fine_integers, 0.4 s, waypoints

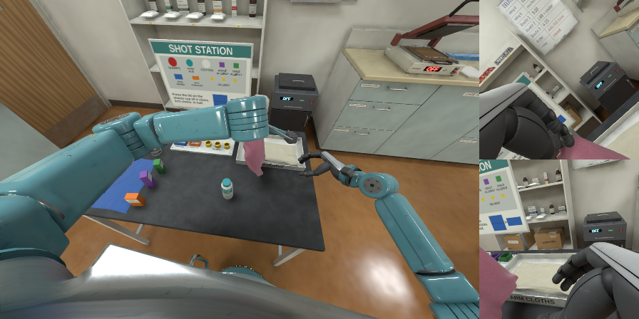R 520 -133 130, 2 78 -63, 100 -1 2, 45, tips 15 17 124, 21 77 126, 4 77 126. L 519 47 297, 37 2 -93, -93 -5 -37, 0, tips 11 -49 120, 20 -39 121, 4 -58 124. Base. Camera 125 17 608, 61 14 -78, 22 -98 0
51984,-13298,12967,-17007,-16953,-8343,4540,1523,1663,12441,2135,7673,12559,366,7732,12559,51855,4650,29665,-20646,19519,-3760,0,1075,-4880,11961,2009,-3871,12096,442,-5816,12379,0,0,0

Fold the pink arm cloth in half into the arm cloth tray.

51312,-13150,12307,-16548,-16527,-8560,4617,1507,1724,12441,2134,7769,12559,369,7743,12556,51160,4648,30135,-20656,19522,-3745,0,1901,-6915,10863,1752,-2481,11262,468,-5010,12076,-3,7,0
